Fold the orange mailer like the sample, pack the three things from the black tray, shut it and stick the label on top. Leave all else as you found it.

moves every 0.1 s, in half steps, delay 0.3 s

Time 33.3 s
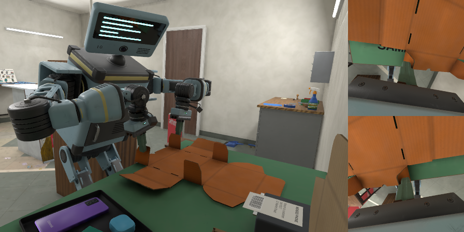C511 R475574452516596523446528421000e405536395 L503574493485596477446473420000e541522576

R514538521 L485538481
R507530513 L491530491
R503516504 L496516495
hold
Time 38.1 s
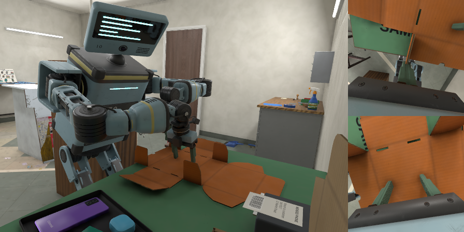C511 R513586462515596522583500444072e437539413 L496576503498600502444500417000e540517566

L557476462504498505500
L558490461503500504500e499494486
L558502461503500504500e498496483
L552512467503500504500
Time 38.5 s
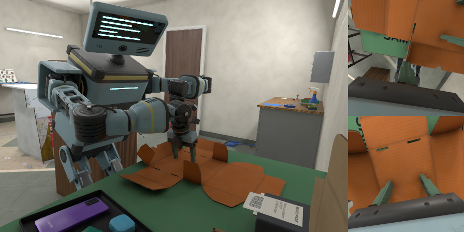C511 R513586462515596522583500444072e437539413 L503569498492600505444500417000e540515564

L545518472503500504500
L534520480
L525518484
L514512491
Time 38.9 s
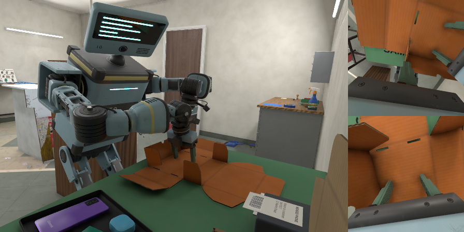C511 R513586462515596522583500444072e437540413 L515569490489599508444500417000e539515561

hold
hold
L525486484499500497500
L549466467496500495500
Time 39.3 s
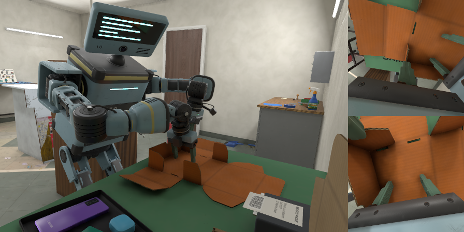C511 R513586462515596522583500444072e437540413 L518570488488599508444500417000e539516559

L566468454495500493500
L575484449495500493500
L580494445495500493500
L582500444495500493500
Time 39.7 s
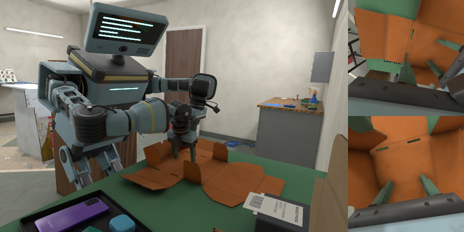C511 R513586462515596522583500444072e437540413 L527565483492599506444500417000e538513556

L583502443495500493500
L580502443495500493500
L573504449495500493500
L569508453
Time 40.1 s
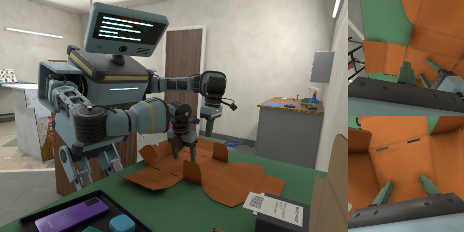C511 R513586462515596522583500444072e437540413 L544564471496600503444500417000e534513545

L557526462497500496500
L536552476
L518568487
L505566496
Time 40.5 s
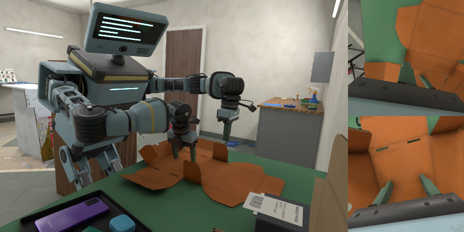C511 R513586462515596522583500444072e437540413 L558567461499600500444500417000e527515531

L496546503
L492522507
L485498510499500497500
L483476511497500494500
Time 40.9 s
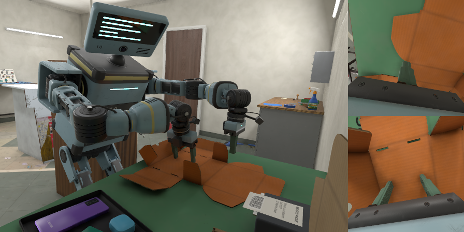C511 R513586462515596522583500444072e437540413 L560579460500600500444500417000e526521529

L481464515494500490500e529470552
L473464520492500489500
L463470526493500492500
L457476529493502492500
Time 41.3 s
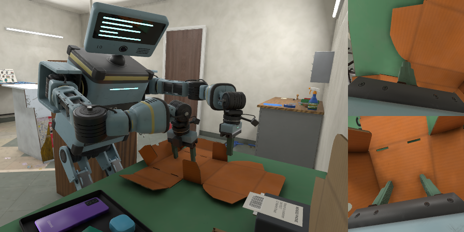C511 R513586462515596522583500444072e437540413 L557575462506600497444501417000e531518537

L454482530494502490500
L453492532494500490500
L451500533494500490500
L452510533494500490500
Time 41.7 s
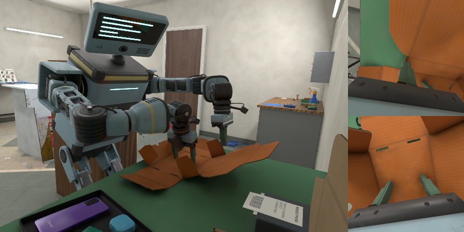C511 R513586462515596522583500444072e437540413 L550568467514599491444500417000e536513549

L459516530495500493500
L465522527496500495500
L474522518497500496500
L485524510
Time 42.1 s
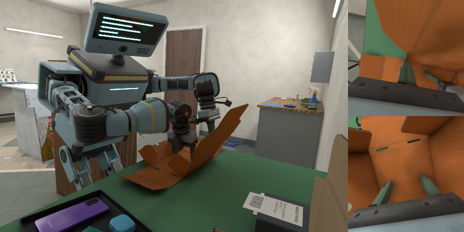C511 R513586462515596522583500444072e437540413 L540567473523596485444500417000e538512558

L495520504
hold
hold
hold
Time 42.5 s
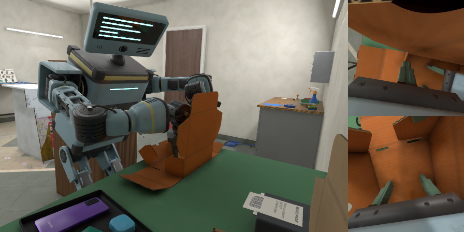C511 R513586462515596521583500444072e437540413 L535570477526595482444500417000e539513560

R486486492492500502500
R475454482483500502500e493458483
R472424476480502499500e493440480
R467418473479502500500
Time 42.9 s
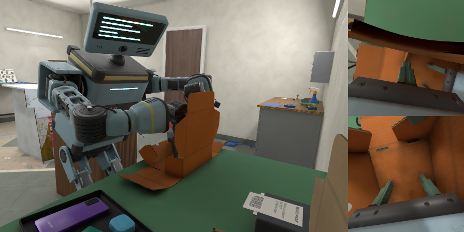C511 R512586462515597521583500444072e437539412 L535570477525595483444500417000e539513560

R454422471477502501500
R442438469478502502500
R427460467479502500500
R417482469481502501500
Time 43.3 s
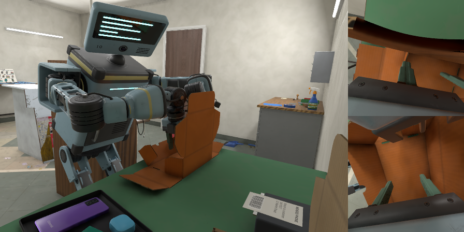C511 R505570457515599506582491444072e435526408 L535570477525595483443500417000e539513560

R416498471
R427512472e438500467
R444526472
R466532475
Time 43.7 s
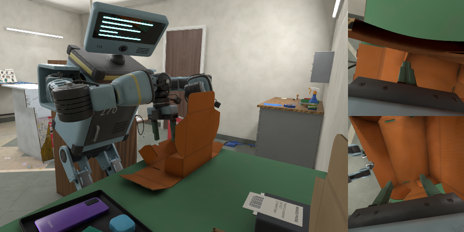C511 R486562450515598490581482445072e424522401 L535570477525595483443500417000e539513560

R494520477
R520500479
R534492480
R536496476
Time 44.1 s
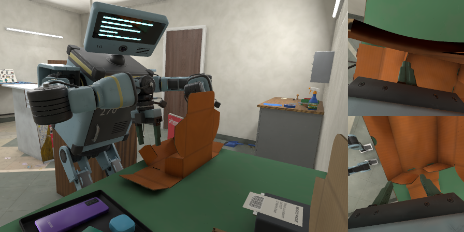C511 R478567444514599491581483444072e415524396 L535570477525595483444500417000e539513560

R536504476503500504500
R536510476505500507500
R536516476506500510500
R533520477504500509500
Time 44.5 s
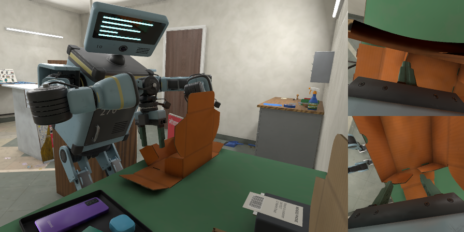C511 R485566439513599492582485444072e417524397 L535570477525595483443500417000e539513560

R528520481505500507500
R522520485505500507500
R514522491503500506500
R506522497503500504500
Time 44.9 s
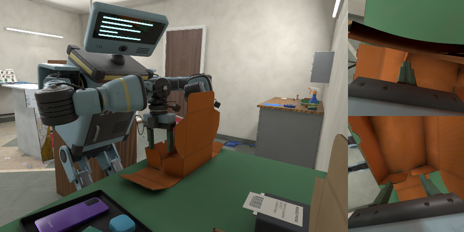C511 R491568435506600496582493444072e422525400 L535570477525595483443500418000e539513560

hold
hold
hold
L518486526497498496540
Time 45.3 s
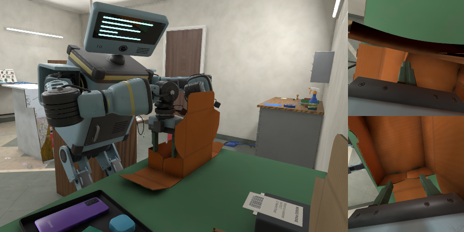C511 R493569434502600499583498444071e423525401 L535570477525595483443500418000e539513560

L530462557497498494540
L537466583495500493540
L541488597494500490540
L548510601492500489535e494508617
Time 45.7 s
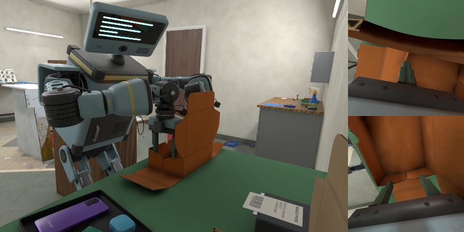C511 R493570434502600499583498444072e423525401 L538566483528594482444500417014e540511567

L553524596494500490500e487514618
L554536590494500490500e479522607
L554546581494500490500
L552550576494500490500
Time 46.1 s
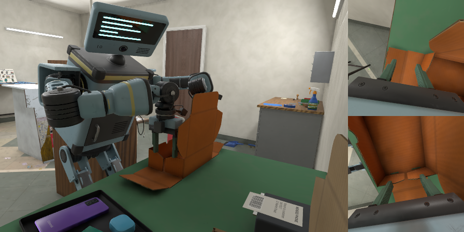C511 R494570434502600499583497444072e423526401 L546566502534591477444500417063e539512593

L545550568495500493500
L528552538496500495500
L507556508
L493536487
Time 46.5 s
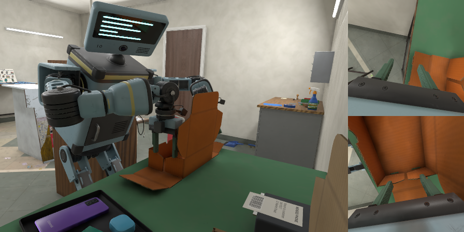C511 R494570434503600499583497444072e423525401 L558577521541587472444500417064e532518612

L488504480499500502500
L482478474488500509500
L479462468475500516500
L473452461469500520500
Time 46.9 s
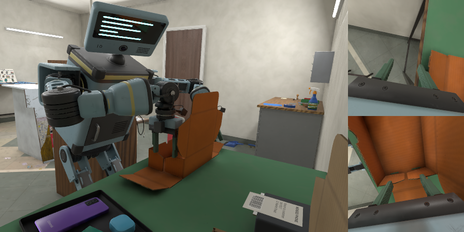C511 R494569434503600499583497444072e423525401 L558585521541587472444500417064e533521611

L470450454471500521500
L465452447471500521500e502488496
L462456441469500520500
L458468434468500521500
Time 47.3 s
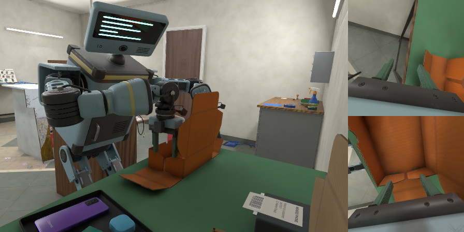C511 R494569434503600499583497444072e423525401 L553574513529584454446475420063e532520614

L456482431470500522500
L456500433471500521500
L457510436472500519500
L463516446483500511500
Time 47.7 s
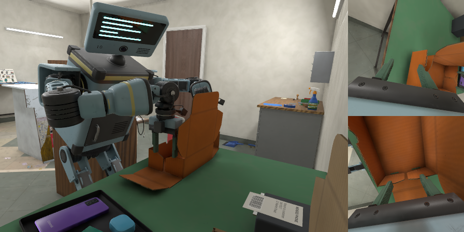C511 R494569434503600499583497444072e423526401 L543567499517575436452449428063e533520610

L470514454496502503500
R497516501 L474508463510502494500e518496450
L477502467520500488500e520482433
L473496461526500482500
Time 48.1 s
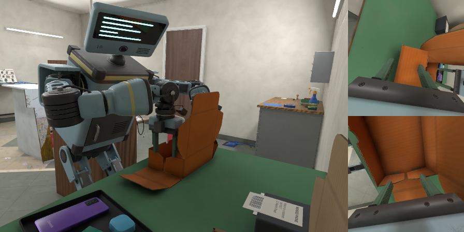C511 R494569434503600499583497444072e423526401 L536569488511566426457436436064e536525603

L470494454529500479500
L474498459532500479500
L481506472532500479500
R497516501499500502500 L489514483532500479500
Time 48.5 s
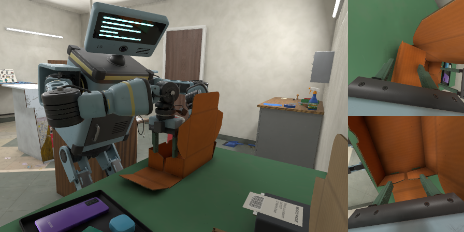C511 R494569434503600499583497444072e423526400 L530569480518575436452450428064e540521585

L494522490531500480500
L498530495531500480500
L501536498528502481500
L502526501517502489500
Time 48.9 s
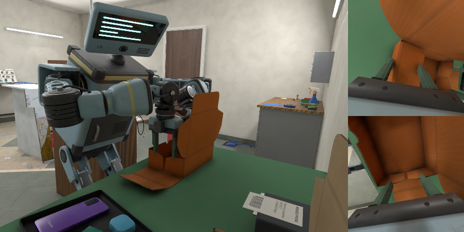C511 R494569434502600499583497444072e424526401 L527571474532585458446480418064e540516567

hold
hold
L501502498
L501502498500500500474
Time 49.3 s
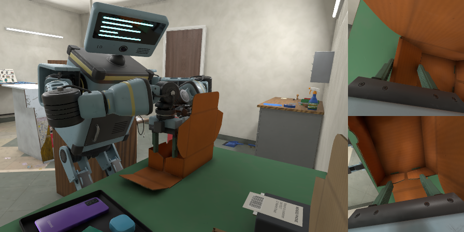C511 R494569434502600499583497444071e424526401 L527575474540586470444497417064e539515558

L504508505503500499500
L509518512505500498500
L505520507504502497500
L502514501503500499497
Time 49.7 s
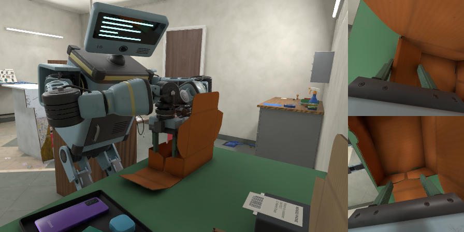C511 R494569434502600498583497444071e424525401 L528576476541586471445498417045e539515559

L502506501500500500500
hold
hold
L505514507502500501490
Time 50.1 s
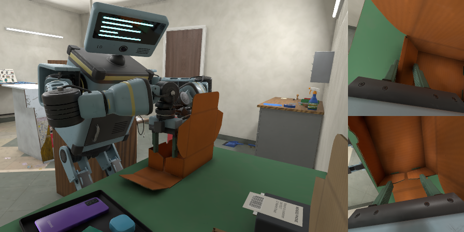C511 R493569434502600499583497444072e424526401 L528578477542587473444501417037e539516559

L510524515502500501490
L508524511499500502481e502506513
L510516507
L509518509
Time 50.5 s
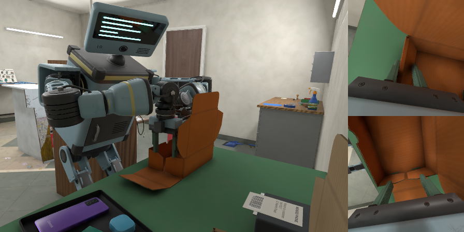C511 R493569434502600499583497444072e424526401 L529579478542587472444500417027e539517561

L510522507
hold
hold
L510510507505498498505
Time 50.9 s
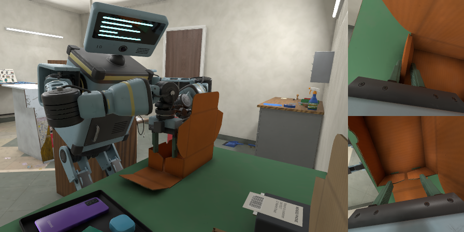C511 R493569434502600499582497443072e424526401 L529580478541586469443498418023e539517563

L509502509
L509500509
hold
hold
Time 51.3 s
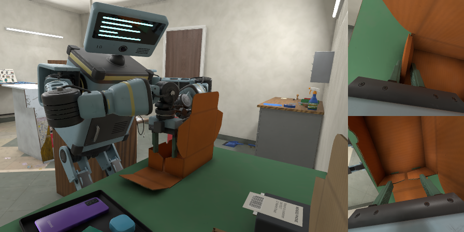C511 R493569434502600499583498444071e424526401 L529580478541586470444498418023e539517563

L509500505
hold
hold
L509498505504498497492
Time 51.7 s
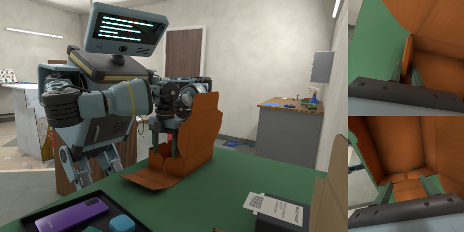C511 R493569434502600499583497444072e424526401 L529580479541587471444498417022e539517563

L509496505
hold
hold
hold
L507500504504500497493
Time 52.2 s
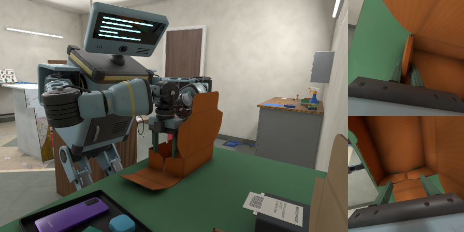C511 R493569433502600499583498444072e424525401 L529580479540587471444499417020e539516563

hold
L508500502
hold
hold
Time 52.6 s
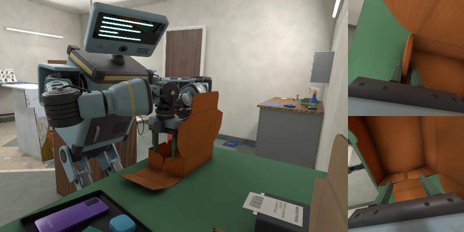C511 R493569433502600499583498444072e424525401 L529580479540587471444499417018e539516563

L508500502501500498492
L504500500501500498510
L499498493502498496510
R499516502 L494496490
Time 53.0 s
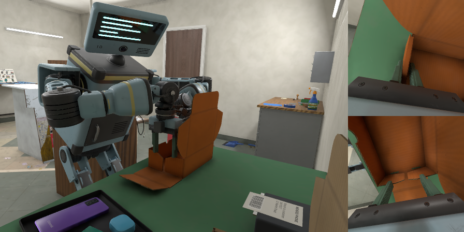C511 R493569434502600499583497444072e424525401 L530580479540587471444499417017e539516563

L498498492
hold
hold
hold
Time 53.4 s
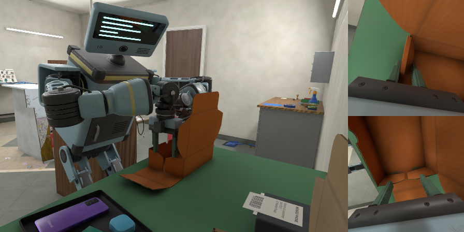C511 R493569434502600499583498444071e424525401 L529579478542586472444500417027e539516561

hold
L504498502500500500493
L506498506
L506498506500502500493
L506498506
